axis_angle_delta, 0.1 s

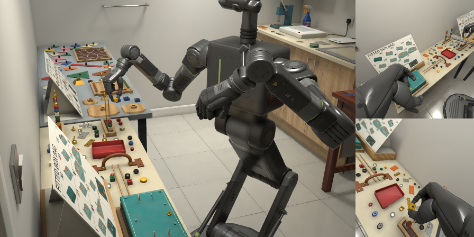R 293 -482 201, 11 12 -99, 99 -6 10, 7, tips 16 29 124, 17 56 126, 7 46 63, -10 43 56, -22 42 51. L 429 202 375, -27 -28 -92, -76 65 2, 29, tips 15 -16 124, 15 -78 125, 6 -44 74, -10 -41 66, -22 -39 59. Base. Camera 1232 872 826, -64 -65 -41, -71 70 1

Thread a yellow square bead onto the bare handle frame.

right position: -0.9 -4.4 0.9; rotation: 0.01 -0.01 -1.00 14.0; gripper: 0.0; thumb: 0.2 1.5 -0.4; index: 0.1 -1.4 -0.5; middle: 0.0 0.0 0.0; ring: 0.0 -0.1 0.0; little: 0.1 -0.1 0.0
left position: 0.0 0.0 0.0; gripper: 3.0; thumb: 0.0 0.0 0.0; index: 0.0 0.0 0.0; middle: 0.0 0.0 0.0; ring: 0.0 0.0 0.0; little: 0.0 0.0 0.0
base: 0.0 0.0 0.0
